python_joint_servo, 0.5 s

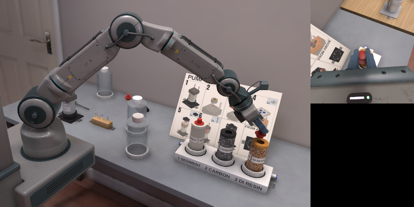R joints 56 42 -6 79 11 16 -8, 447 -646 1018, 35 -59 -73, -86 -51 0, 16. Torso joints 519. Base. Camera -472 -710 1497, 79 43 -44, 50 -87 6
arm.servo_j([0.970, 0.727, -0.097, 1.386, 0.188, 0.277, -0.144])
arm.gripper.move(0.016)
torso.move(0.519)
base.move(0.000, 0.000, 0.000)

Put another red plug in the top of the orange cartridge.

arm.servo_j([0.982, 0.750, -0.088, 1.370, 0.189, 0.270, -0.152])
arm.gripper.move(0.000)
